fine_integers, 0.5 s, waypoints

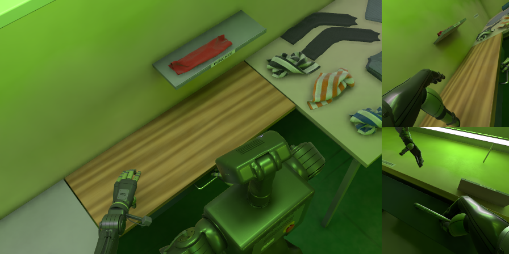R 377 -128 710, 87 44 -24, 21 11 97, 0, tips 15 42 123, 22 48 125, 5 45 120, -10 44 55, -22 42 50. L 408 209 952, 33 -34 -88, -62 63 -47, 96, tips 15 12 123, 21 -106 124, 4 -106 125, -13 -107 122, -28 -104 103. Base. Camera -325 439 2433, 46 -31 -83, -62 -79 -5
37737,-12821,70987,10834,17582,13808,0,1520,4223,12300,2207,4819,12502,498,4454,12001,-1003,4385,5513,-2203,4193,5022,40808,20949,95214,-10888,26713,-6704,9600,1495,1229,12291,2121,-10580,12417,375,-10618,12539,-1252,-10694,12198,-2831,-10389,10252,0,0,0

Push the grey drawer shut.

39017,-12811,70987,10739,17358,14073,0,1971,6738,11095,1902,3467,11822,536,4233,11931,-1014,4373,5546,-2146,4151,5069,40844,20930,95203,-10757,26819,-6708,9531,1502,1166,12281,2094,-10553,12417,368,-10640,12535,-1245,-10702,12197,-2802,-10412,10241,-74,-65,7
